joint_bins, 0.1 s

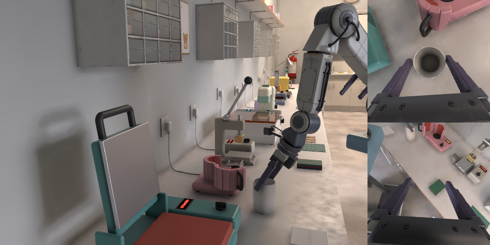R joints 3 3 129 57 62 50, 587 -22 333, 6 74 -68, 100 0 9, 80. L joints 81 35 135 110 25 18, 436 539 96, 44 23 -87, 45 -89 0, 80. Torso joints 822. Camera -390 1199 501, 89 -41 -19, -42 -91 -2

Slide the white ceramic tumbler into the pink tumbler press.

128 128 128 128 128 128 255 128 128 128 128 128 128 127 128
